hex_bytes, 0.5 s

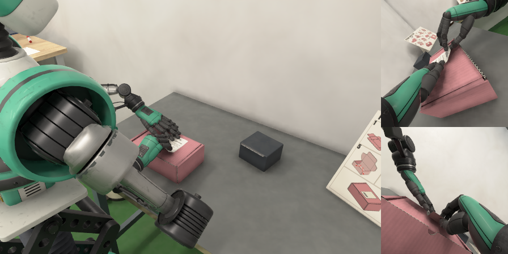R -98 627 798, 50 55 67, 32 -83 45, 0, tips 15 41 123, 21 53 124, 4 53 124, -12 50 121, -28 52 109. L -138 685 916, 18 98 -8, -85 19 50, 31, tips 55 -104 74, 27 -144 96, 4 -156 99, -18 -146 97, -40 -123 85. Base. Camera 1510, 0 56 83, 100 0 0

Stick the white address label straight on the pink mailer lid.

800800800800800800FFF8008008008008008008008008007FE7FE80580080080080881687D800800800CDE8008008008017E47DE8057FF7FE80D801806800800800800800800
